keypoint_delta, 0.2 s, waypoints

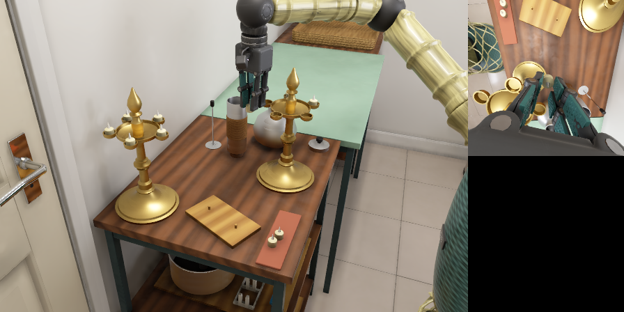R 51 469 1014, 1 100 -1, -74 1 68, 21. Camera 727, 0 53 85, 100 0 0

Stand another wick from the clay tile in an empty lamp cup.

R526484537496501506501500499
